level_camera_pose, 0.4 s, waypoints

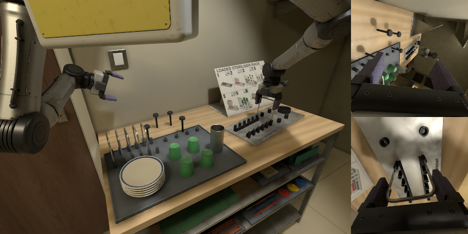R 445 354 803, -1 100 0, 51 0 -86, 85. L -280 208 746, 76 45 48, 44 -89 14, 94. Base. Camera 474, -3 45 89, 100 6 0
R611588451499600500551500414085 L430552437576545548544411514094 B500500500

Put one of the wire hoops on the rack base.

R611591451499600500551500414075
